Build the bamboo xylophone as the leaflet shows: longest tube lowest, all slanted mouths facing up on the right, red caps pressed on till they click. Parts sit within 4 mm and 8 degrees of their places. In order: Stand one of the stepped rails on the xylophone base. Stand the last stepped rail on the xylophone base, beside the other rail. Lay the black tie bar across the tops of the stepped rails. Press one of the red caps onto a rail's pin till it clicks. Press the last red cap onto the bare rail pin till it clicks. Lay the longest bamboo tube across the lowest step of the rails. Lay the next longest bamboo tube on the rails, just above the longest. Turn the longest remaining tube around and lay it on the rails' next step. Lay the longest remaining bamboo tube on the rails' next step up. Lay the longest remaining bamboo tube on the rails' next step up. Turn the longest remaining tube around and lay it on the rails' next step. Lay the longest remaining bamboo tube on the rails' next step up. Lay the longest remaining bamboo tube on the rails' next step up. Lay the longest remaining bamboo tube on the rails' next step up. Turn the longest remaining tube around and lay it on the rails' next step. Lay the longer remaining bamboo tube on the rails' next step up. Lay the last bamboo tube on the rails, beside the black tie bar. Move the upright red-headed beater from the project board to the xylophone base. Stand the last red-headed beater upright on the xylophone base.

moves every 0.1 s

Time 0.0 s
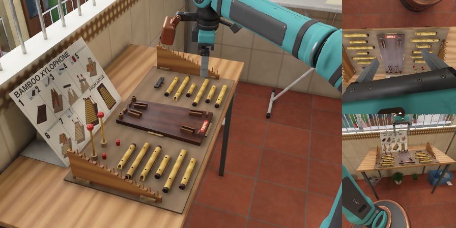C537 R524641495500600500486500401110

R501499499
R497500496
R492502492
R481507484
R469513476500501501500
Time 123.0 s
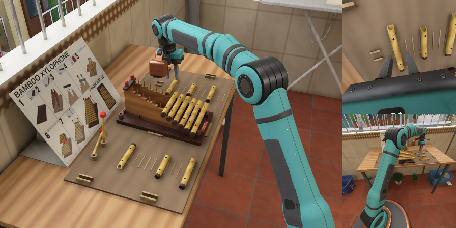C537 R500705581514599495593485467032

hold
hold
R501506499
R500514499
R500519499
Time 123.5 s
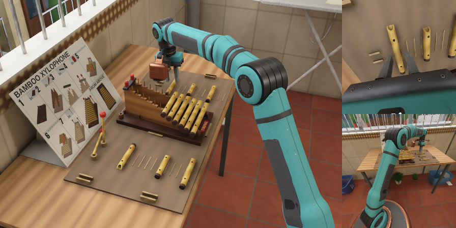C537 R500709581514599495593486467032

R500518498
R501513498
R501507499
R501502499
hold
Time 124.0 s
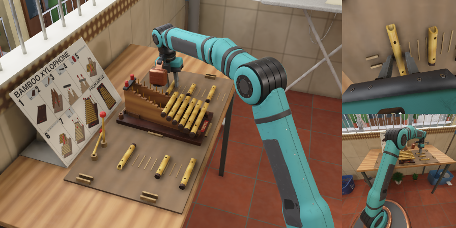C537 R500714581514599495593486467032

R501499499500500501468
hold
hold
hold
R500497499
R500491499
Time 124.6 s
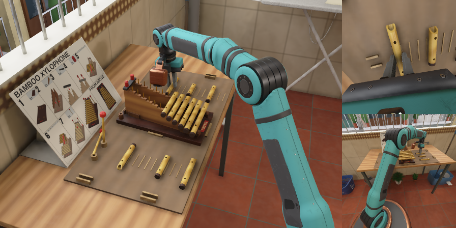C537 R500714581513599495593486467017

R501481498
R501466495
R500454490
R498447482
R498448472
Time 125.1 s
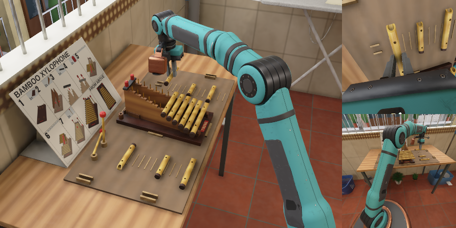C537 R499696577513599495593486467017

R497454462
R496462454
R495472448
R495479444
R494484442
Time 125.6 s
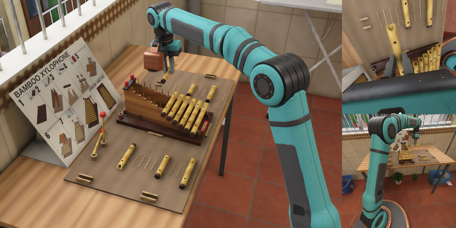C537 R496682554513599496593486467017

R494487441500500500500
R494490440
R494493441
R495498447
R496504455
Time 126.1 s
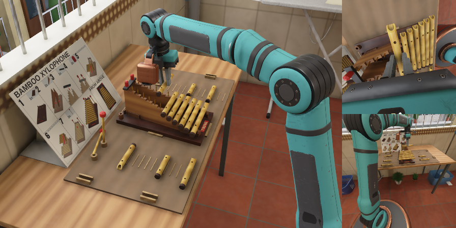C537 R493680528513599496593486467017

R498509469
R499511482
R500510492
R500507497
hold
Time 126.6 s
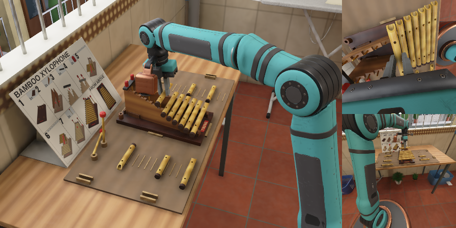C537 R492684521513599495593486467017

hold
hold
R501501499501500501500
R501503499501500502500
R501505498
R501506499
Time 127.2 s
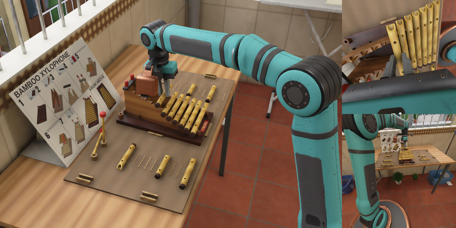C537 R492686521511599496594488467017

R501507499
R501508499
R501508499
R500507499
R500505499
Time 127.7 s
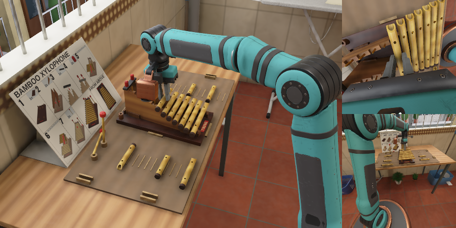C537 R492690521511599496594488467017

R501503499
hold
hold
hold
hold
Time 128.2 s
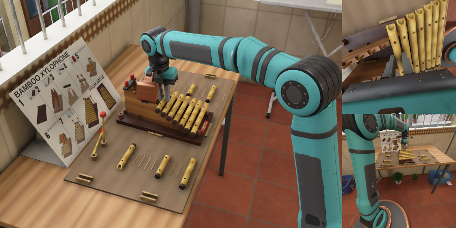C537 R492691521511599496594488467017

R500498499500500500510
R500498499500500500508
hold
hold
R501494498
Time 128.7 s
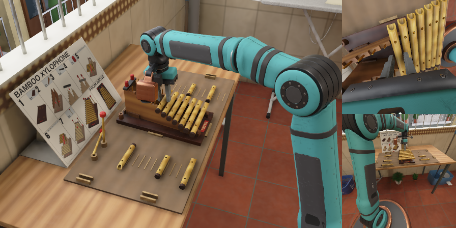C537 R492691521512599496594488467025

R501487498
R503479492
R507475481
R511479466
R516488452
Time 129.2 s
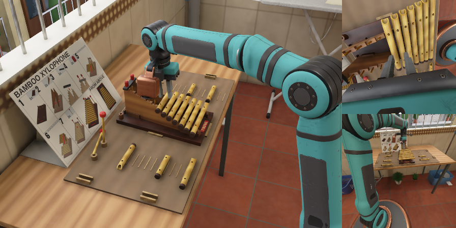C537 R494683515511599496594488467025

R518499444500500500507
R519506442
R519511442499500499500
R519513442
R518514442
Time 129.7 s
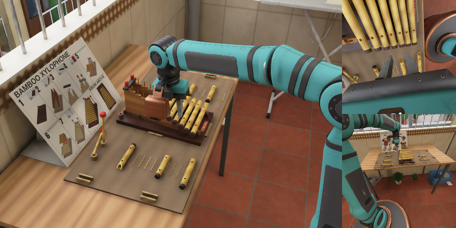C537 R502687488512599496593487467032

R518514442
R518516443
R519518443499500499500
R517520447
R515523454
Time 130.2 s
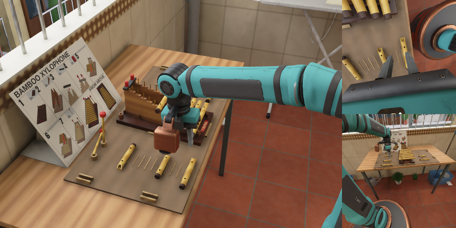C537 R509695462513599496593486467032

R511523466
R507520479
R504515490
R502510496
R501506498
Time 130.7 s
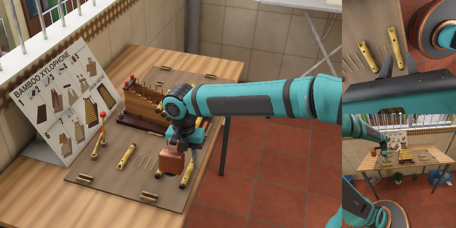C537 R512704452514599496593486467032

hold
hold
hold
R501506499
R500514499
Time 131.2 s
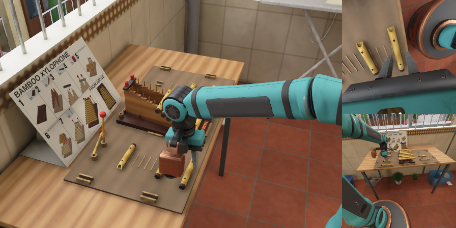C537 R512706452513599495593486467032

R500519499
R500518499
R501513499
R501508500
R501503500
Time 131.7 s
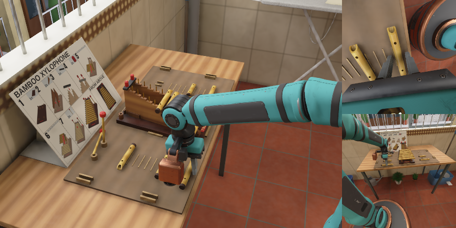C537 R512714452514599495593486467032

hold
hold
R501499499500500500468
hold
hold
hold
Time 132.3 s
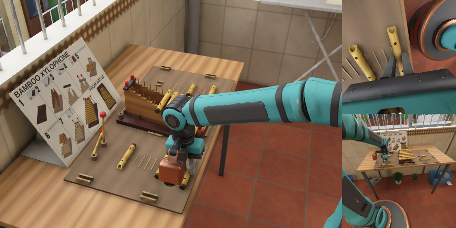C537 R512714452514599495593486467017

R500494500
R500486500
R498474507
R494462518
R488458532
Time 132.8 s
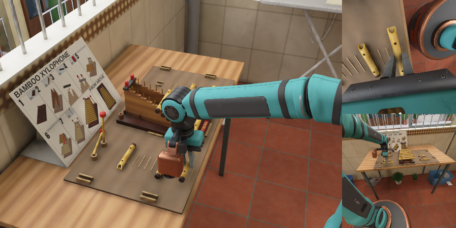C537 R511706455513599495593486467017

R484461543
R482467550
R481472554501500500500
R480476556
R480478557
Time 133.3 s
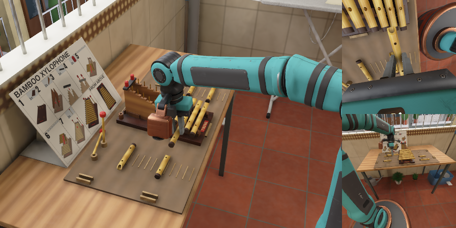C537 R503690478513599495593486467017

R479478557
R479478556
R480479556
R480480556
R480484555
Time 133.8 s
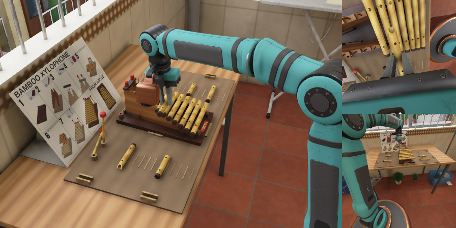C537 R493681505513599495593486467017

R481490552
R485498542
R490506528
R495510514
R498509505
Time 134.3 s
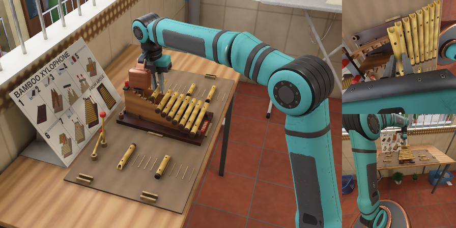C537 R487681523513599495593486467017

R500505500
hold
hold
hold
R501500499500500501500
R501502499501500502500
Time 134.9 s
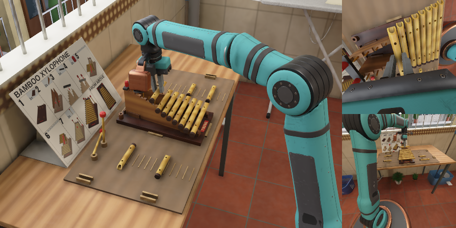C537 R486683523513599495593486467017

R501504499
R501505499
R500507499
R501509499
R501509499
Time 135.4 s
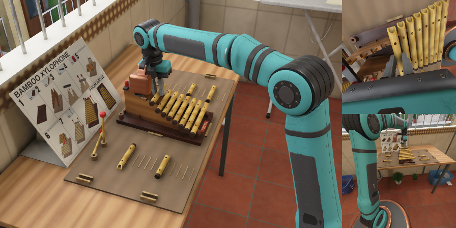C537 R486686523512599496594488467017

R501507499
R501505499
R501503499
hold
hold
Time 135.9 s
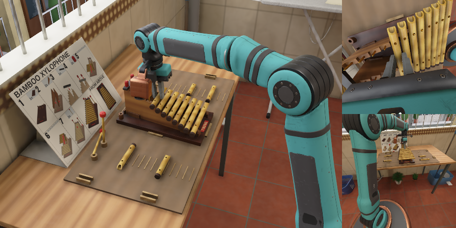C537 R487689523512599496594488467017

hold
R500498499500500500510
R500498499500500500508
hold
hold
R502494499
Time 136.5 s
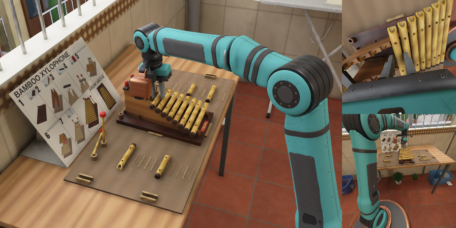C537 R486689523512599496594488467025

R502487499
R507480503
R515476510
R526480521
R537489529
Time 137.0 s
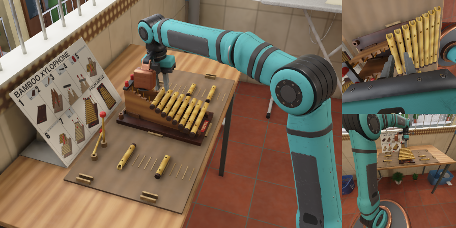C537 R491681527511599496594488467025

R544501535500500499507
R547509536
R546513537
R546515536
R546516536500500499500
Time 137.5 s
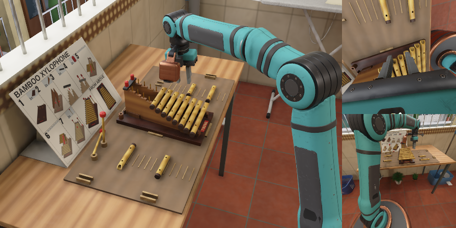C537 R513686544512599496594487467032

R546516536
R545517536
R545520535
R541523532
R536525528
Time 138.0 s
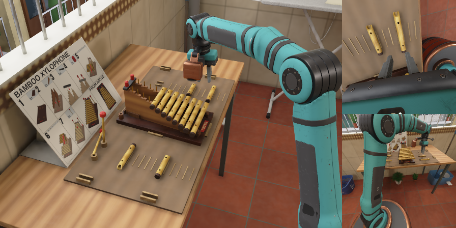C537 R532694559512599495594487467032

R527523520
R517520512
R508514505
R503509501
R501505499
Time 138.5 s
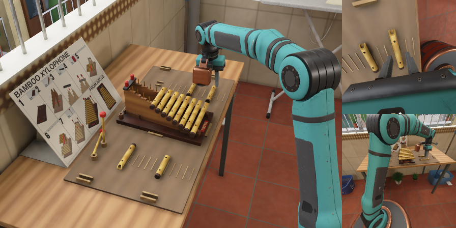C537 R541704567513599495593486467032

hold
hold
hold
R500506499
R500514498
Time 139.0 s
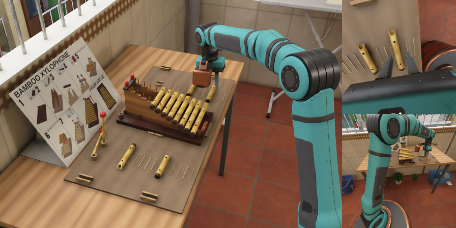C537 R541707566513599496593486467032

R500519498
R500517498
R500512499
R501508499
R501503499
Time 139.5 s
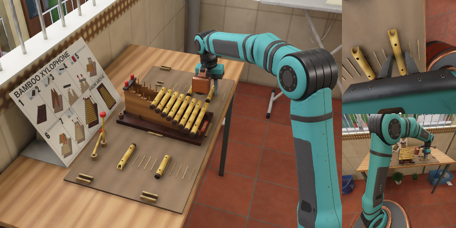C537 R541714566513599496593486467032

hold
hold
R500498499500500500468
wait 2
R501499500
hold
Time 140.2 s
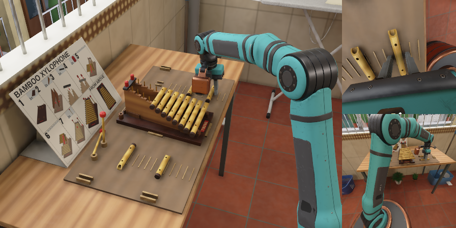C537 R541714566513599495593486467031

hold
hold
hold
R501494498
R500486498
R496473495
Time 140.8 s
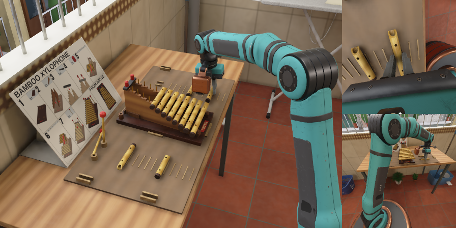C537 R541712566513599495593486467017

R489460491
R478454483
R469455476
R461463471
R456470468
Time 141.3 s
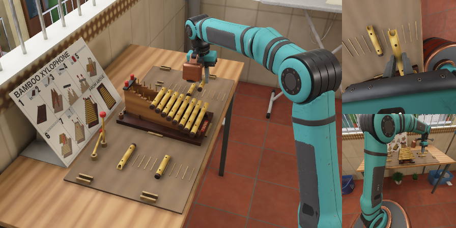C537 R530694558513599496593486467017

R454476466
R453478464
R452480464
R452481464
R452482464
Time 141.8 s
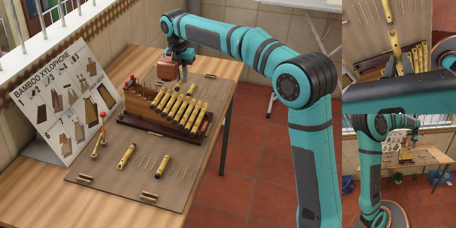C537 R507684543513599496593486467017

R452482464
R453485466
R457488468
R465494474
R475499480
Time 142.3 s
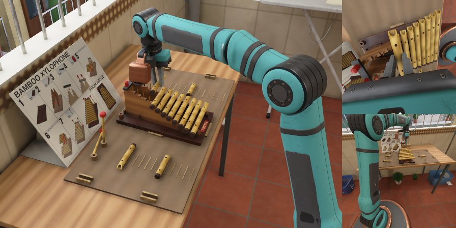C537 R485678528514599496593486467017

R486504489
R494505495
R499504498
hold
hold
